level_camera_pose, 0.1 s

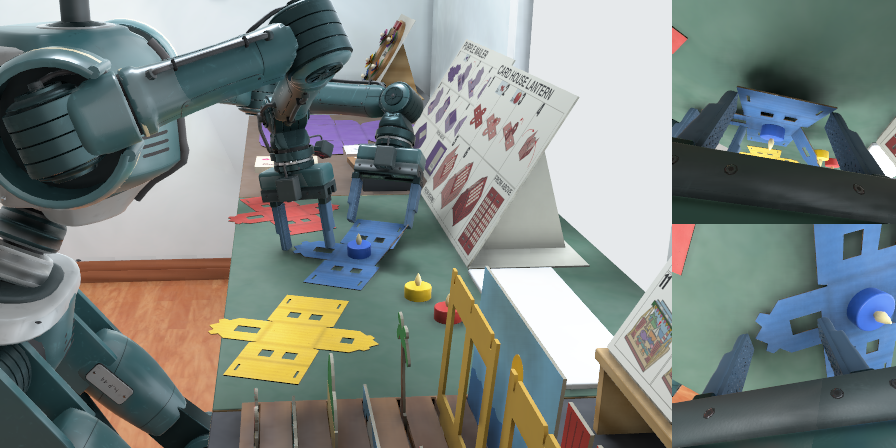R -45 440 1276, 16 98 -6, 92 -17 -35, 66. L 75 424 1349, -19 84 -51, 94 0 -35, 89. Base. Camera 462, 0 31 95, 100 0 0
R489610569516598494592483465066 L519606587481584449594500465089 B500500500

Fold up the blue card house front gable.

R491609568516598494592483465066 L519606587481584449594500465087
